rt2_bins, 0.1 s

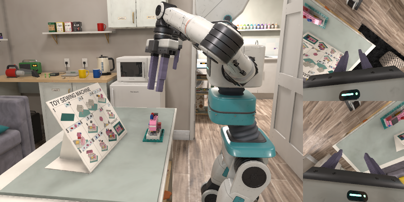R 353 -314 1141, 15 -13 -98, 68 73 0, 90. L 354 313 1141, 15 13 -98, -68 73 -1, 41. Base. Camera 242 1166 1303, 14 -96 -24, -99 -14 -2

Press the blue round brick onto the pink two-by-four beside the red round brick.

1 128 128 128 128 128 128 76 128 128 128 128 128 128 173 128 128 128
